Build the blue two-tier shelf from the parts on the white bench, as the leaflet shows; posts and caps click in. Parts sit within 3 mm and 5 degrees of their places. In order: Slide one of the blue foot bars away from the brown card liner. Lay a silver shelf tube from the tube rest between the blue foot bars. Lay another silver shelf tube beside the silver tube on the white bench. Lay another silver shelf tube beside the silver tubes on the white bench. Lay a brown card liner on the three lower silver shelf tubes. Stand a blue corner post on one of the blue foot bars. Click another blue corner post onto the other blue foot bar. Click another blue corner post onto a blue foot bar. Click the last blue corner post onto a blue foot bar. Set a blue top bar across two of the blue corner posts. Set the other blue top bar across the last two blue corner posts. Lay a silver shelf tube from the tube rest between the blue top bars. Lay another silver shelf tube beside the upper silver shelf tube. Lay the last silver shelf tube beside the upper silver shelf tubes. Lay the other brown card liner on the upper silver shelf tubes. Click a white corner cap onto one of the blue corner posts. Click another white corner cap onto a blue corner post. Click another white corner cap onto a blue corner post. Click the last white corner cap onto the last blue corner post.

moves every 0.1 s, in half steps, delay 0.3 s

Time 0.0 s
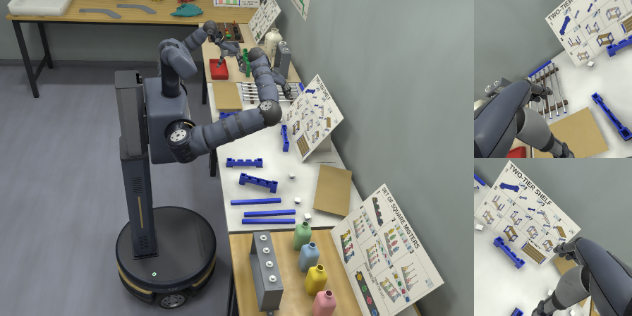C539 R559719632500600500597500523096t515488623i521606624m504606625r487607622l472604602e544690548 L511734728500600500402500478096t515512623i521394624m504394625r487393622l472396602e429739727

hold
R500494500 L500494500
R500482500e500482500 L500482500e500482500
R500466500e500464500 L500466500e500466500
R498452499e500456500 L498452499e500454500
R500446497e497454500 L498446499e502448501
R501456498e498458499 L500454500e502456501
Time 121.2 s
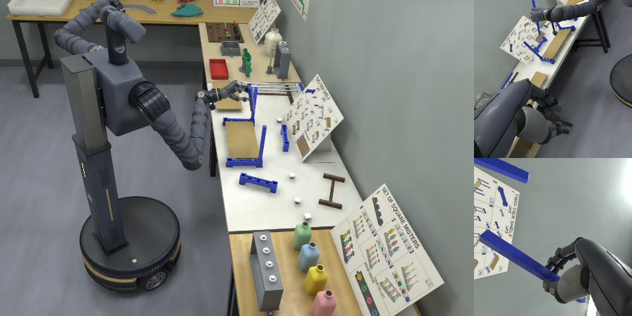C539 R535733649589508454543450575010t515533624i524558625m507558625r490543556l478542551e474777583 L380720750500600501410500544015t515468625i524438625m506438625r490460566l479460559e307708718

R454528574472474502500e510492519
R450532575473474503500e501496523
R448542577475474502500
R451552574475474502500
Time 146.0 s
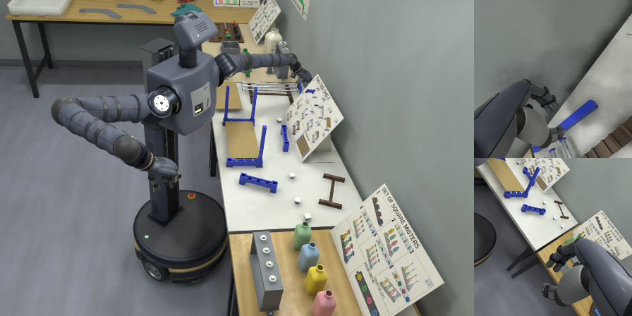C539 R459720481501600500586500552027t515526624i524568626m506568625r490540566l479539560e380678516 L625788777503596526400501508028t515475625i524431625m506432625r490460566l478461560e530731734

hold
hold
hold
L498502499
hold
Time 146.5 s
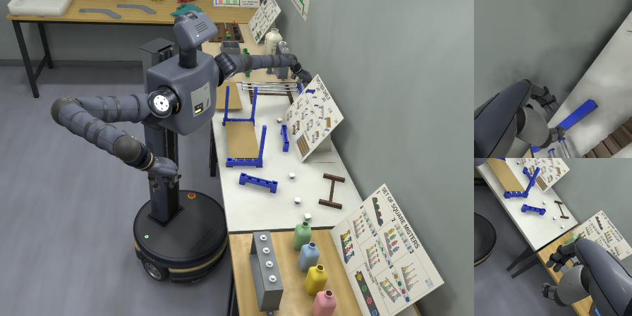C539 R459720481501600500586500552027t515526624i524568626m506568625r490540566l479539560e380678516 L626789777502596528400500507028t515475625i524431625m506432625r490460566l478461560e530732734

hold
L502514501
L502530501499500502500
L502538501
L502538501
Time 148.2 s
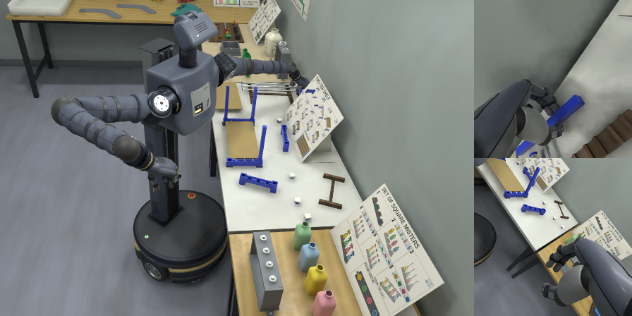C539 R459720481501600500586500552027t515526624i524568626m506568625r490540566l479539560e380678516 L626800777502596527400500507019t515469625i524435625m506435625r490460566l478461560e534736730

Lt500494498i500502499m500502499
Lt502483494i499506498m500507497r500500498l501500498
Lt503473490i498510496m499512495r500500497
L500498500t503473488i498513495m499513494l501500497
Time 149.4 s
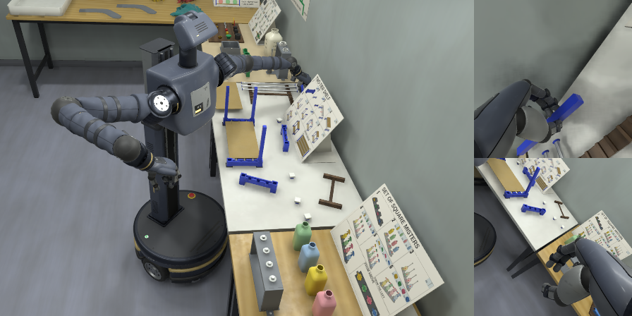C539 R459720481501600500586500552027t515526624i524568626m506568625r490540566l479539560e380678516 L626791777502596527400500507010t515464624i524439625m506439625r490460560l479461555e531732733

hold
L492480491r499499499l500499499e485504505
L483460477499502502500
L466448457496506507500
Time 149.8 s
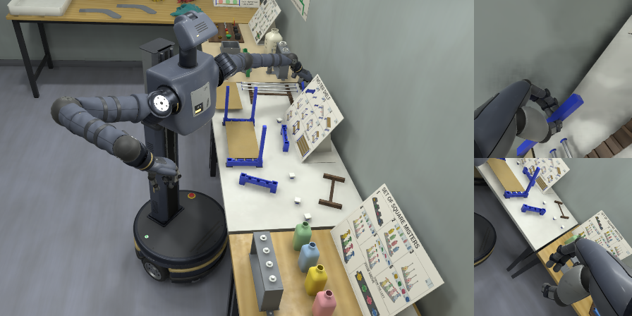C539 R459720481501600500586500552027t515526624i524568626m506568625r490540566l479539560e380678516 L626787777502596527400500507010t515464624i524439625m506439625r491459558l478459552e530730734

L452444439494510513500r500498499
L446446428491514516500e451496513
L443454423488518519500e462498509
L440460420489522522500e469494508
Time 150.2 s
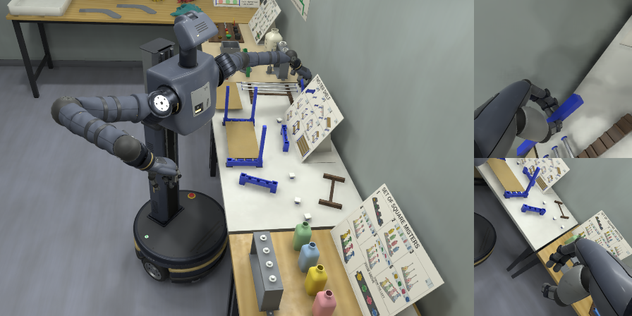C539 R459720481501600499586500552027t515526624i524568626m506568625r490540566l479539560e380678516 L622780771500597526400498510010t515464624i524439625m506439625r490459557l478458551e524730737

L439462417487524523500e478490507
L441466416486526525500e485492505
L442468417488528526500e492492503
L442470420489530525500e495490503
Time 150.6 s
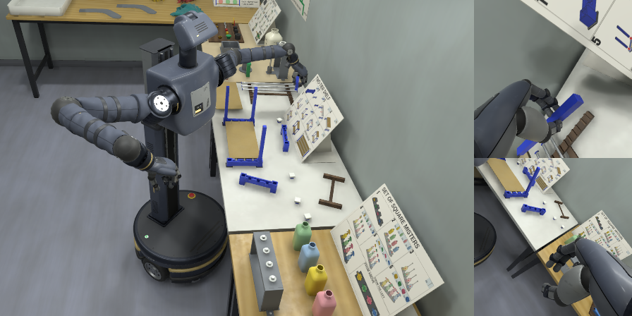C539 R459720481501600500586500552027t515526624i524568626m506568625r490540566l479539560e380678516 L611771757492597521403488521010t515464624i524439625m506439625r490457556l478458551e514729739

L444472421487530523500e497490503
L447474424487530523500e503492503
L448476425489530525500e507494501
L451476425490530523500e511486502
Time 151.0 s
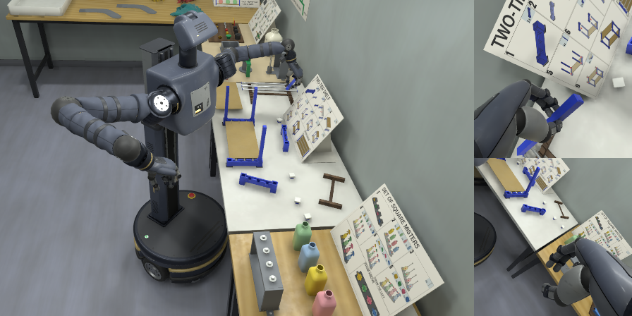C539 R459720481501600500586500552027t515526624i524568626m506568625r490540566l479539560e380678516 L595762737477596516414472544010t515464624i524439625m506439625r490457556l478458551e511727740

L453476426491532522500e506464508
L451478428491532522500e509444511
L453478429491532522500e509436511
L453480429493532520500e516442506
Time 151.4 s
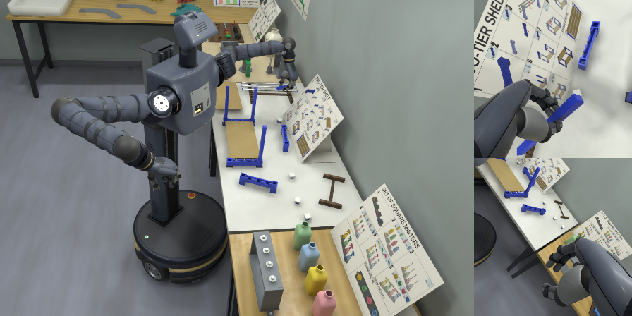C539 R459720481501600500586500552027t515526624i524568626m506568625r490540566l479539560e380678516 L585757722466593515429464561010t515464624i524439625m506439625r490457556l478458551e511725741

L454480431493532520500e523450501
L456480432493532520500e528462498
L457480430494534519500e537468495
L456482432496534520500e543472493
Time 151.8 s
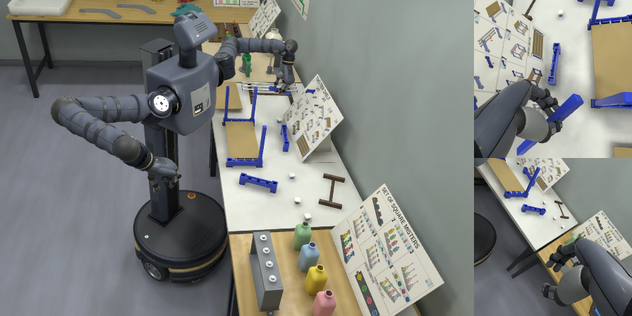C539 R459720481501600499586500552027t515526624i524568626m506568625r490540566l479539560e380678516 L573752705456587522455458579010t515464624i524439625m506439625r490457556l478458551e513712743

L456482432496532520500
L457480433497532519500
L459480435498532520500
L457482433498532520500
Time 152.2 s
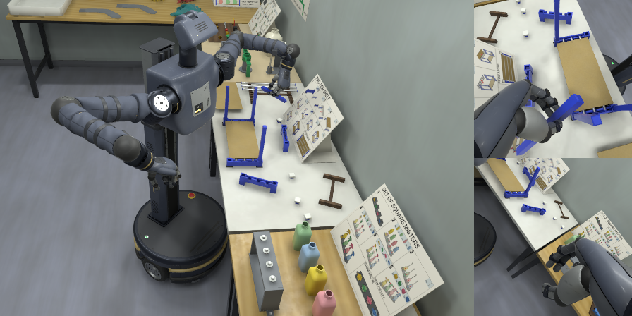C539 R459720481501600499586500552027t515526624i524568626m506568625r490540566l479539560e380678516 L563747690450581531484456588010t515464624i524439625m506439625r490457556l478458551e521705742

L457482433500532518500
L459482435503532518500
L459482435501532520500t502475490i497514495
L459482435501530520500
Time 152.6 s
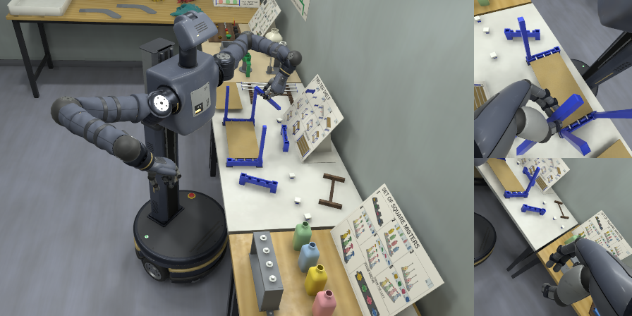C539 R459720481501600499586500552027t515526624i524568626m506568625r490540566l479539560e380678516 L553743676448574543513457589010t515464624i524439625m506439625r490457556l478458551e534703737

L459480432503530518500
Re501500498 L459480432503532518500e584498422
L459482432503532521500e581494414
L459482432504530520500
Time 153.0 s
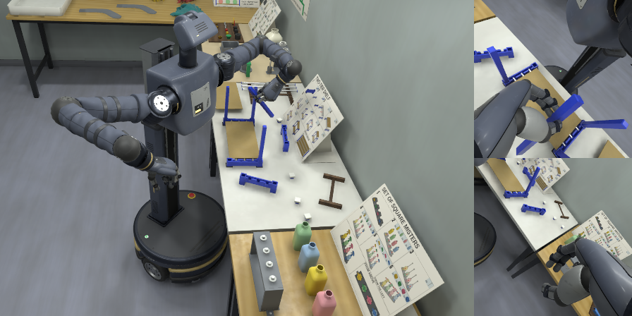C539 R459720481501600499586500552027t515526624i524568626m506568625r490540566l479539560e380678516 L544738662451566557540459582010t514464624i523439625m506439625r490457556l478458551e552703727

L460484430504530520500
Re500502500 L459484429506528521500e562490384
L460486427506528521500e550470376
L461488426507530519500e540460364
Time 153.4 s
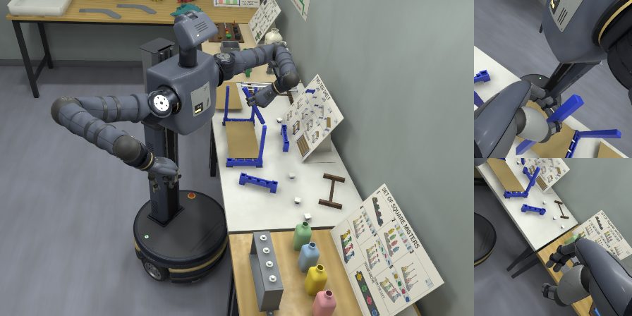C539 R459720481501600499586500552027t515526624i524568626m506568625r490540566l479539560e380678516 L535734647457557570565465568010t514464624i523439625m506439625r490457556l478458551e570703707

L460490425507530519500e526456358
L460498422506528521500e511456355
L461510420507526522500e498480354
L465532424508526521500e490524360
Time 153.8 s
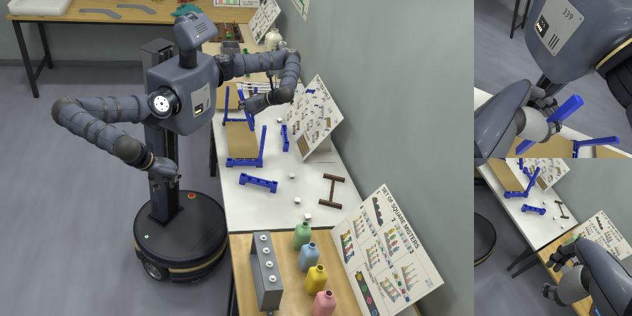C539 R459720481501600499586500552027t515526624i524568626m506568625r490540566l479539560e380679516 L527730632467548582583474549010t514464624i523439625m506439625r490457556l478458551e582698679

L472552432508528521500e482556372
L480576453508526521500e476572394
L485586471507524519500e474580424
L492572485507518514500e477566448
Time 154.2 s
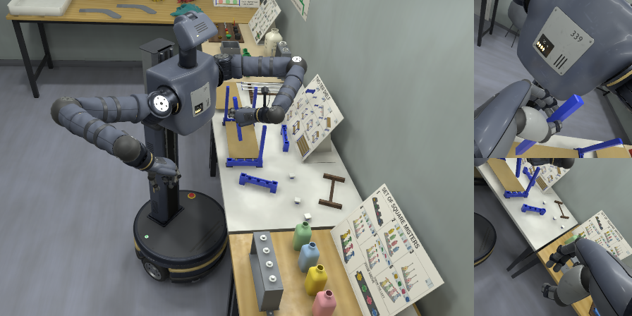C539 R459720481501600499586500552027t515526624i524568626m506568625r490540566l479539560e380678516 L519732614479538590595486528010t514464624i523439625m506439625r490457556l478458551e583695647

L497550495503512508500
L500526500
hold
L499500502500500500500
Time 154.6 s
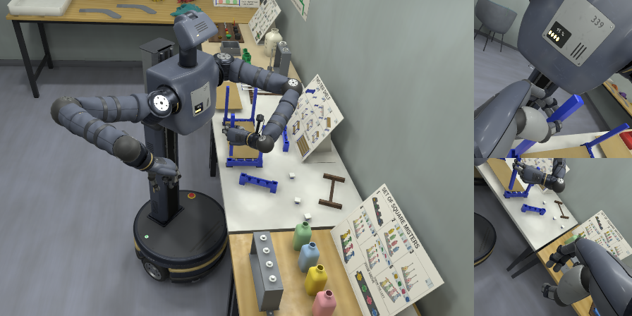C539 R459720481501600499586500552027t515526624i524568626m506568625r490540566l479539560e380678516 L516748606490530595599499511010t514464624i523439625m506439625r490457556l478458551e577710628

hold
hold
hold
hold
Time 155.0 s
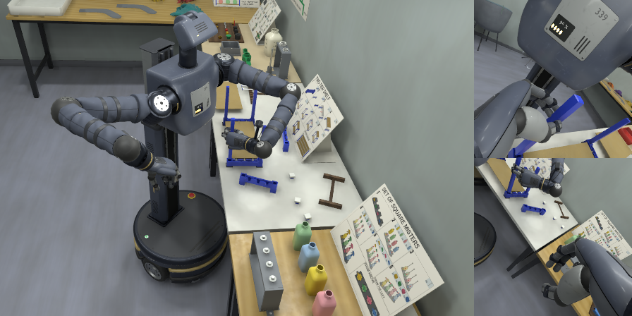C539 R459720481501600500586500552027t515526624i524568626m506568625r490540566l479539560e380678516 L516752606492529595600500508010t514464624i523439625m506439625r490457556l478458551e576713627

L502498501
hold
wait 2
L500504500503498500500
L501506498504498501500
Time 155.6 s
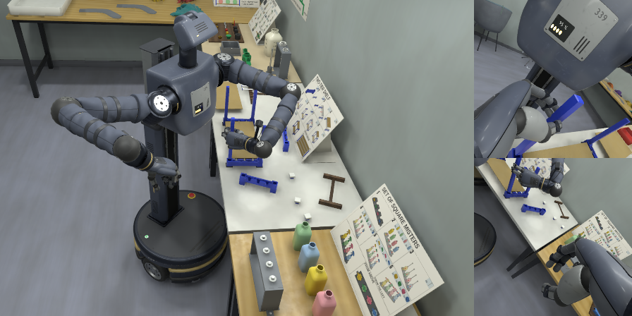C539 R459720481501600500586500552027t515526624i524568626m506568625r490540566l479539560e380678516 L516752607492529595600500508010t514464624i523439625m506439625r490457556l478458551e577713627

L501510498504500501500
L500512500
L500516500
L500520500
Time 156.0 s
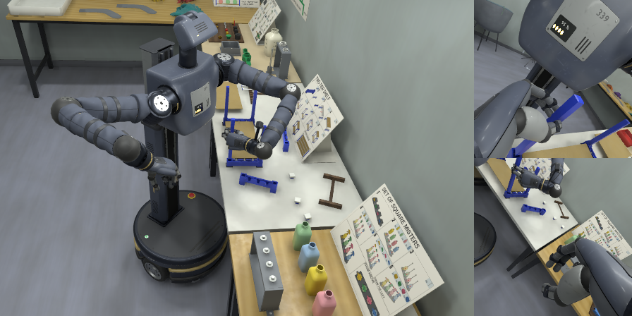C539 R459720481501600500586500552027t515526624i524568626m506568625r490540566l479539560e380678516 L516752606491527596600501509010t514464624i523439625m506439625r490457556l478458551e576714627

L499522502
L499520502
L500512500
hold
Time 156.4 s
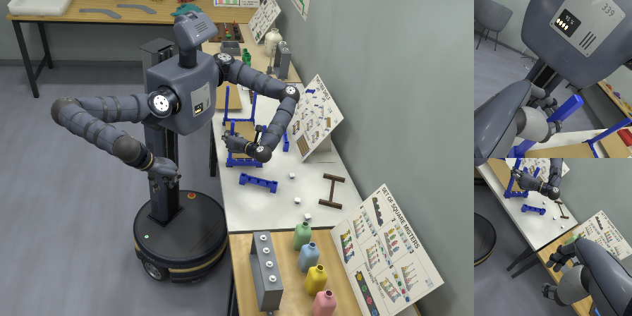C539 R459720481501600500586500552027t515526624i524568626m506568625r490540566l479539560e380678516 L516756606492527596600501509010t514464624i523439625m506439625r490457556l478458551e576716626

hold
hold
L500510500t504471487i498516494m500515493
L500520500t504470486i498516493m500516492
L500522500
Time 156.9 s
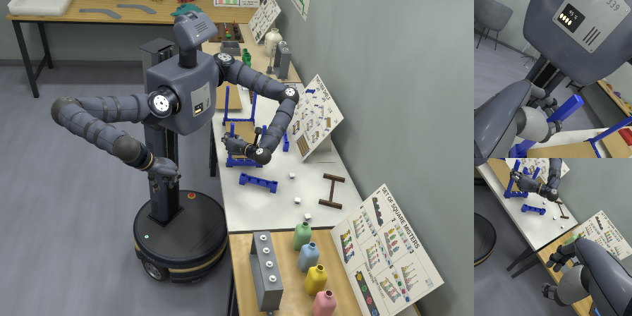C539 R459720481501600500586500552027t515526624i524568626m506568625r490540566l479539560e380678516 L516759606492527596600500509010t514464624i523439625m506439625r490457556l478458551e575718626

L500520500m499515493
L502522501
L503524503t502468484i498515494
hold
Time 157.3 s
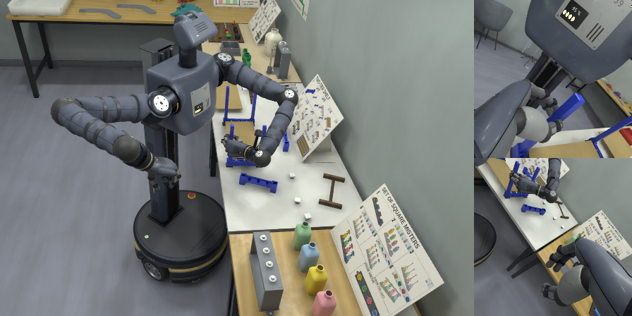C539 R458720481501600500586500552027t515526624i524568626m506568625r490540566l479539560e380678516 L516761606492526596600501508010t517464624i523439625m508439625r490457556l478458551e575719625

L502516504
hold
hold
L502508504
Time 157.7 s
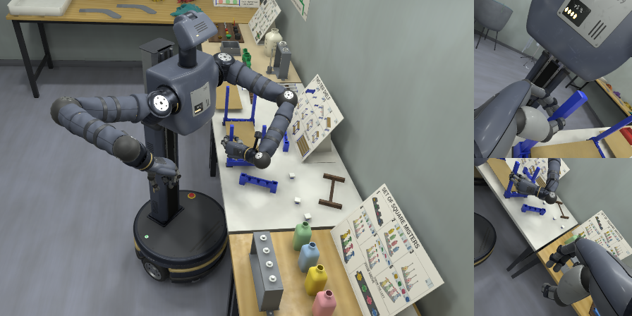C539 R458720481501600500586500552027t515526624i524568626m506568625r490540566l479539560e380678516 L516763606492526596600502508010t522463624i523439625m508439625r490457556l478458551e574721624

L502502504t498476490i498512496m498512495
Lt499492498i500504499m499504499
Lt501501500i500499500m500499500
Lt501502500i500498500m500498500
Lt500502500i500497500m501497500
Lt499503500i500496500m501496500
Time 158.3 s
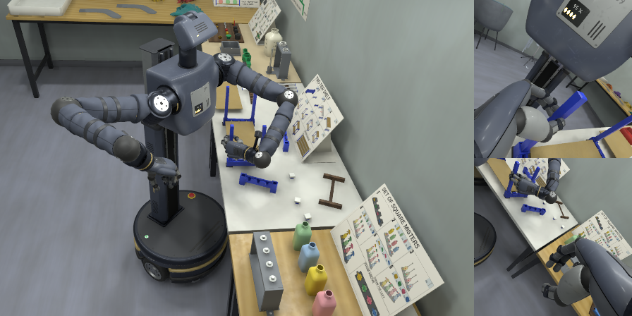C539 R459720481501600500586500552027t515526624i524568626m506568625r490540566l479539560e380679516 L516763606492527596600501508010t521464624i523438625m508439625r490457556l478458551e574720625

Lt496508500i500495500m500495500r500502503l501502502
Lt495507500i500498500m498497500r500503504l501503503
Lt495505500r500501505l500502505
Lt496502500r500501503
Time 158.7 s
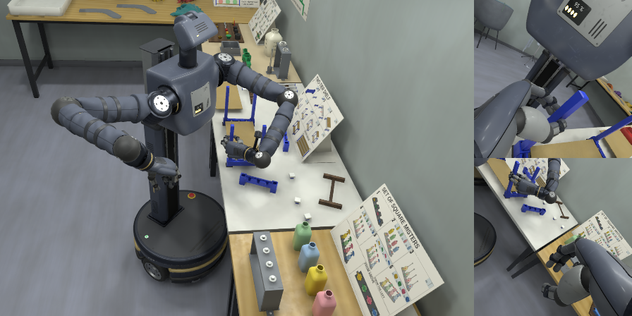C539 R459720481501600500586500552027t515526624i524568626m506568625r490540566l479539560e380678516 L516763606492527596600501508017t522467624i523435625m509435625r490457556l478458551e574720625

Rt500497500i500503500m500502500 L501500496l500500503
L501500477r500500502
Ri500502500 L503498454r500500502l501500502
L509492436495496496500r500500502
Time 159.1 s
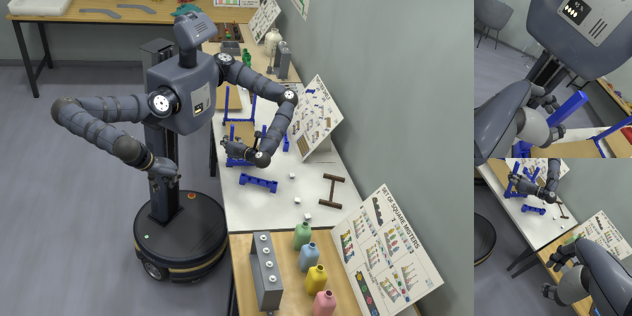C539 R459720481501600500586500552027t515526624i524568626m506568625r490540566l479539560e380678516 L516763606492527596600500509027t517474624i523433625m507432626r490459561l478461556e574720625

L515482431491490492500i500499500r500500502l501500502
L528460456488486489500r500500502
L539442492485482487500r500500502l500500501
L548434527482480484500
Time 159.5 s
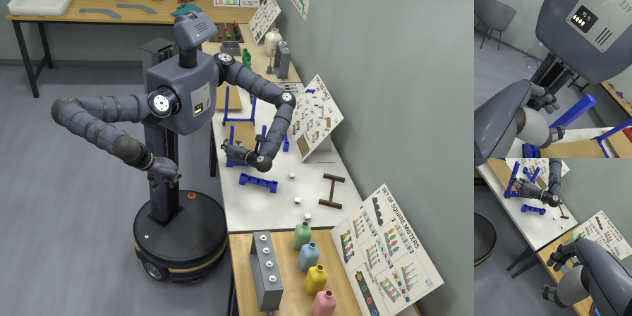C539 R459720481501600500586500552032t514523624i524570626m506570625r490540566l479539560e380678516 L517763597490528596599499510027t515474624i523433625m507432626r490460563l479461558e571720619

L553432549480478483500
L552436559480476480500
L548444564480474480500
L547452565480474480500
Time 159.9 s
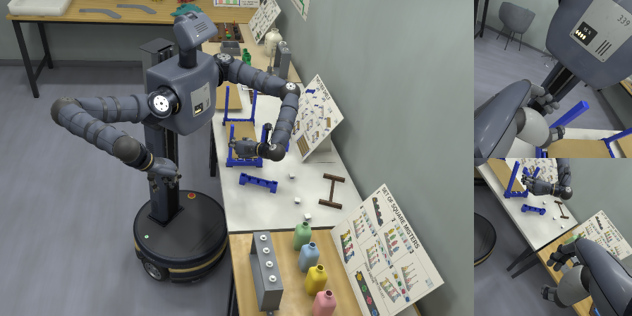C539 R459720481501600500586500552032t514523624i524570626m506570625r490540566l479539560e380678516 L525752593482540590597491523027t515474624i523432625m507432626r490460566l479461560e577708626

L547456565479476482500
L547458565477476480500
L545462564480476480500
L545466564480476480500
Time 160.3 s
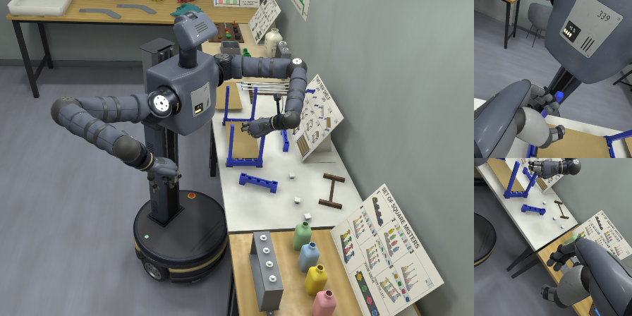C539 R459720481501600500586500552032t514523624i524570626m506570625r490540566l479539560e380678516 L535740607473557578588482543027t515474624i523432625m507432626r490460566l479461560e584694654

L545468564480478480500
L547470565480478480500
L547472565480478480500
L547474568480478480500
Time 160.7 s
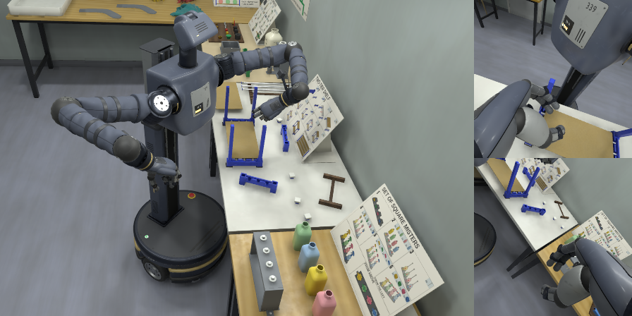C539 R459720481501600500586500552032t514523624i524570626m506570625r490540566l479539560e380678516 L545732620470573562575478562027t515474624i523432625m507432626r490460566l479461560e580688682

L548474569479476479500
L548476569479476479500
L550480571480478480500
L554482572480478480500
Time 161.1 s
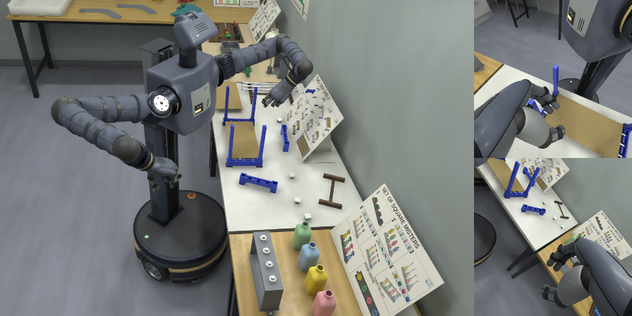C539 R459720481501600500586500552032t514523624i524570626m506570625r490540566l479539560e380678516 L556726634473586544559479578027t515474624i523432625m507432626r490460566l479461560e570691707

L557484574480478480500
L560486580479478479500
L563490582480478480500
L563494582482480481500e452540527
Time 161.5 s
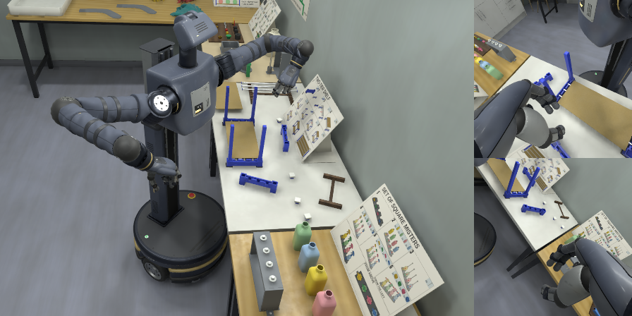C539 R459720481501600500586500552032t514523624i524570626m506570625r490540566l479539560e380678516 L566722648480594527543484589027t515474624i523432625m507432626r490460566l479461560e556699724

L562496575483482483500
L549500556488486487500
L534502538494492492500
L517500517
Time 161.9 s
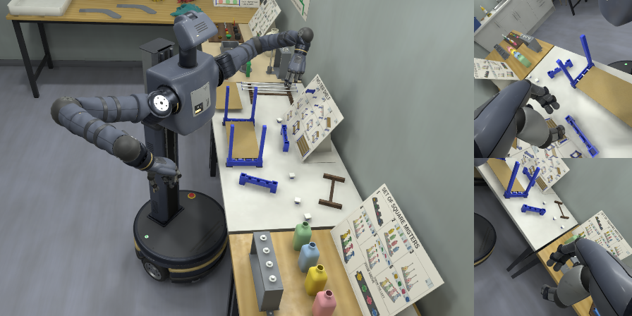C539 R459720481501600500586500552032t514523624i524570626m506570625r490540566l479539560e380678516 L582720667493600507523495597027t515474624i523432625m507432626r490460566l479461560e543708733

L505500504
hold
L500500500500500500500
B500500500
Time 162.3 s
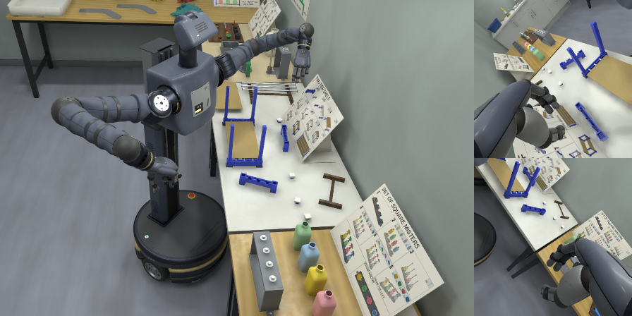C539 R459720481501600500586500552032t514523624i524570626m506570625r490540566l479539560e380678516 L590720676500600500516500599027t515474624i523432625m507432626r490460566l479461560e540711734

B498500505
B495500515
B491500525
R500498503 L497500503 B486500533
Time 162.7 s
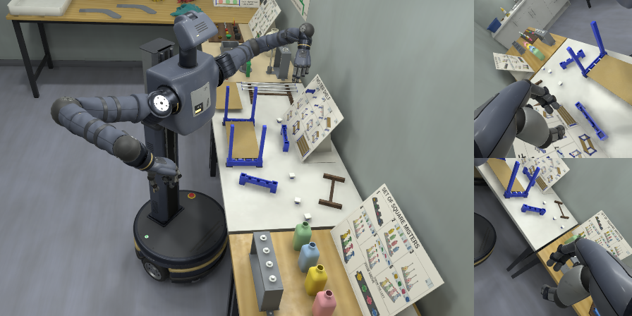C539 R459720481501600500586500552032t514523624i524570626m506570625r490540566l479539560e380678516 L590720676500600500516500599027t515474624i523432625m507432626r490460566l479461560e539711734

R500498503 B482499541
B479499548
L497498503 B477499554
R500500500 B475499559
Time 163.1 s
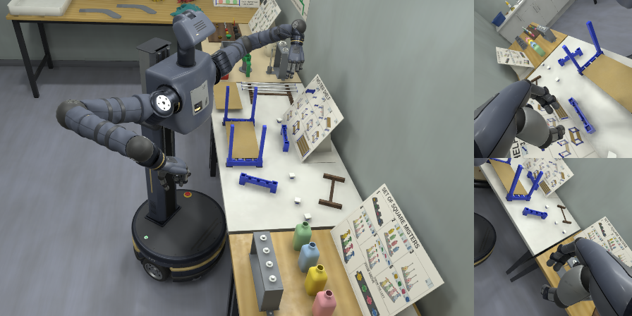C539 R468720484501600500581500559032t514523624i524570626m506570625r490540566l479539560e386678512 L582720689500600500507500600027t515474624i523432625m507432626r490460566l479461560e526711743

B473499564
B472499568
L497500500 B471499571
R500500500 L498500499500498500500 B471499572
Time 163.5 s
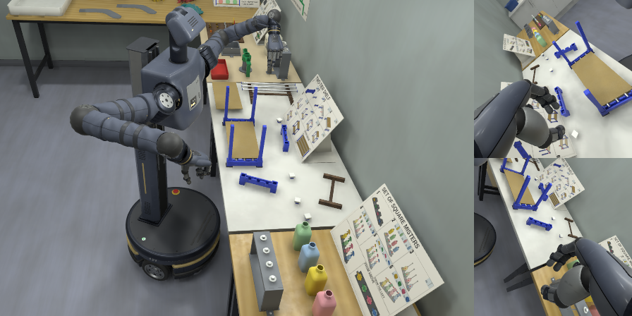C539 R482720492501600500570500571032t514523624i524570626m506570625r490540566l479539560e400679505 L561720713500600500491500600027t515474624i523432625m507432626r490460566l479461560e493711759

L498500499 B472499571
B473499568
B475499564
B477499559
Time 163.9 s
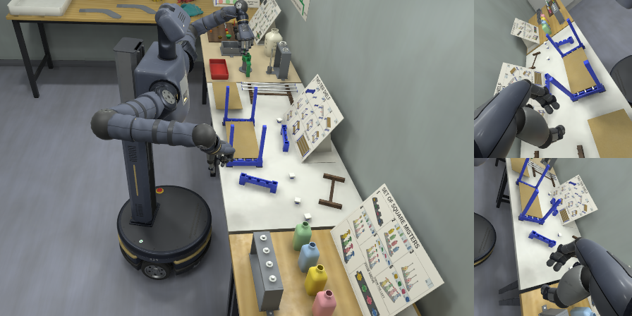C539 R502720510501600500550500587032t514523624i524570626m506570625r490540566l479539560e417679501 L522720744500600500465500594027t515474624i523432625m507432626r490460566l479461560e449711770

B479499553
B483500545
R500500497 B487500536
L504500498 B490500528
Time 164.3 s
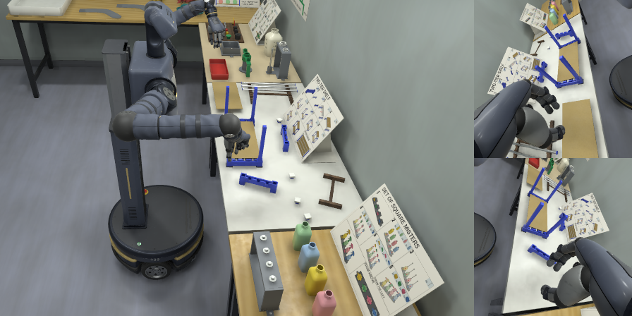C539 R514720527501600500531500595032t514523624i524570626m506570625r490540566l479539560e432679501 L485720760500600500447500585027t515474624i523432625m507432626r490460566l479461560e409711771

R501502498 L506500500 B494500519
L504500498
R501500498 L504500498500502500500
hold
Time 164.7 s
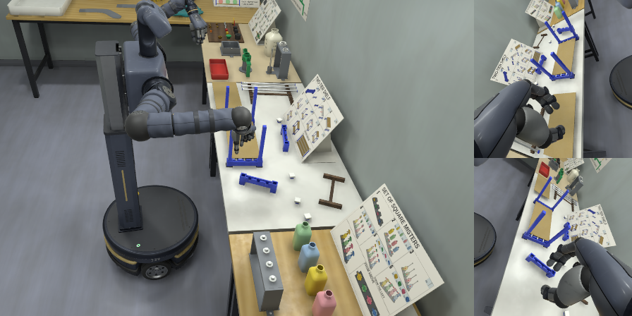C539 R519720536501600500521500598032t514523624i524570626m506570625r490540566l479539560e441679502 L465720765500600500438501578027t515474624i523432625m507432626r490460566l479461560e387711768

hold
hold
hold
hold
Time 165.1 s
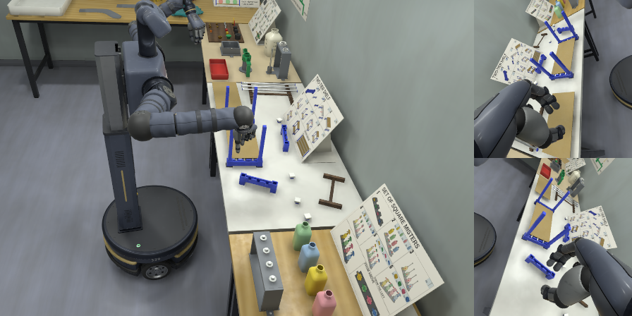C539 R520720538501600500519500598032t514523624i524570626m506570625r490540566l479539560e441678503 L463720765500600500437501578027t515474624i523432625m507432626r490460566l479461560e386711767

hold
hold
hold
R508514512
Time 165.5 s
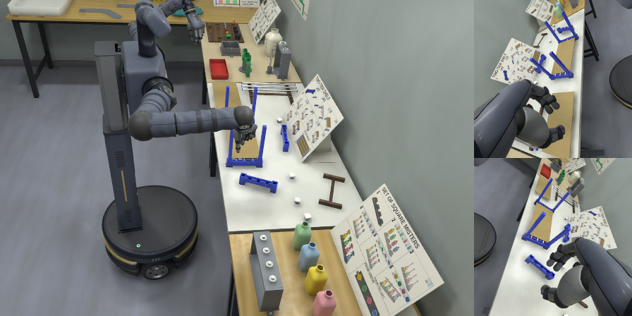C539 R520720538501600500519500598032t514523624i524570626m506570625r490540566l479539560e442678503 L462720766500600500437501578027t515474624i523432625m507432626r490460566l479461560e385711767

R520534526500502500500
R534554540
R543566551500504500500
R546572557500504500500
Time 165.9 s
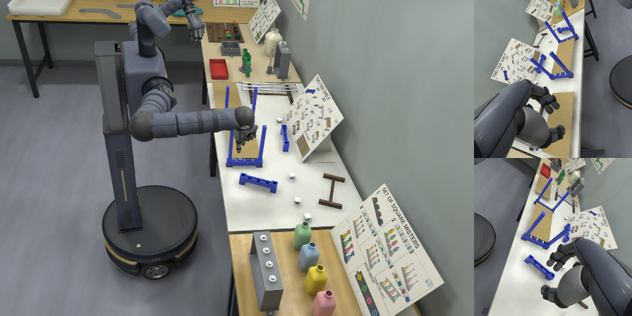C539 R521722540501600500519500598032t514523624i524570626m506570625r490540566l479539560e443679503 L462720766500600500437501578027t515474624i523432625m507432626r490460566l479461560e385711767

R545574558500504500500
R545578558500506500500
R545578555501506498500
R543580554500506497500
